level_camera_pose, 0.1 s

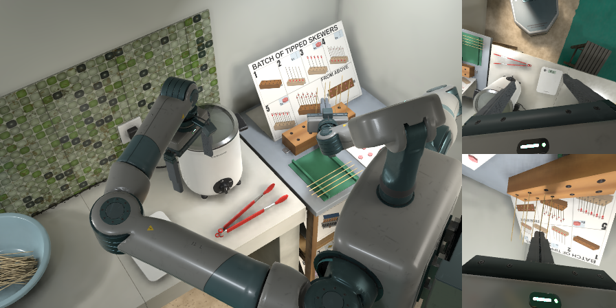R 220 1347 1455, 5 26 96, -100 0 5, 1. L -182 1107 971, 0 100 0, -53 0 -85, 128. Base. Camera 1518, -6 74 68, 100 8 0
R555837614505526596400500505001 L455777493500600500447500415128 B500500500

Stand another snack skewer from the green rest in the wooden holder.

R555838614505526596400500505000
